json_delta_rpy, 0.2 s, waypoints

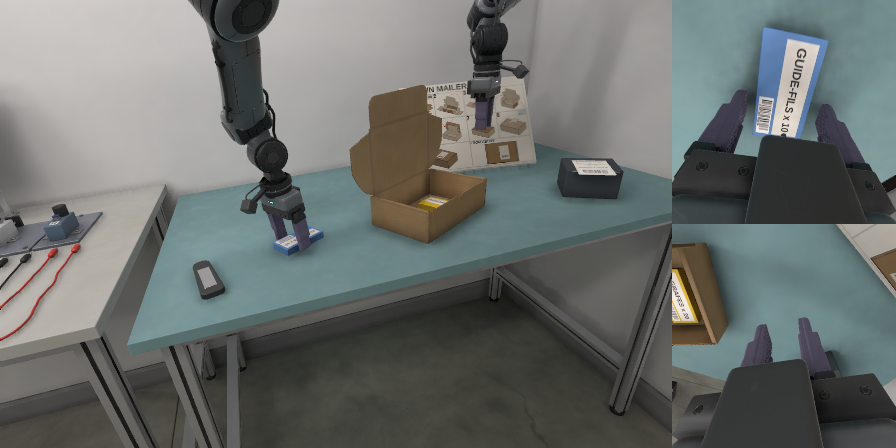R 260 -288 182, 0 0 -100, 17 -99 0, 32. L 412 291 22, 0 -12 -99, -100 -3 1, 78. Base. Camera -236 703 408, 69 -58 -43, -68 -73 -10

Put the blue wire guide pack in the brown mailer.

{"right": {"position": {"x": 0.2, "y": 0.8, "z": 0.1}, "rotation": {"roll": 0.1, "pitch": 0.0, "yaw": 0.0}}, "left": {"position": {"x": 1.1, "y": 1.2, "z": -6.6}, "rotation": {"roll": 0.1, "pitch": -0.2, "yaw": -0.4}}, "base": {"forward": 0.1, "left": 0.0, "turn_left": 0.0}}
